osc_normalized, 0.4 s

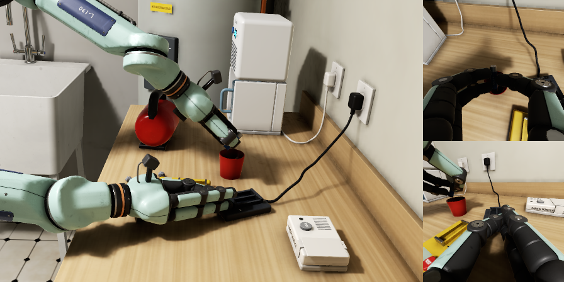R 505 699 44, 34 93 -12, 93 -36 -10, 0, tips 0 20 173, 15 26 192, -15 23 191. L 421 850 89, 36 62 -70, 87 -49 0, 6, tips 0 15 160, 15 -13 160, -15 -13 160. Camera 982 137 460, -61 70 -38, 73 68 6

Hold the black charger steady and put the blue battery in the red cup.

[0.002, -0.001, 0.000, 0.000, 0.000, -0.001, 1.00, 0.000, 0.000, 0.000, 0.000, 0.000, 0.000, 0.000, 0.077, 0.018, -0.002, 0.006, -0.070, 0.056, -0.020, -0.016, 1.00, 0.000, 0.000, 0.000, 0.000, 0.000, 0.000, 0.000, 0.000, 0.000]
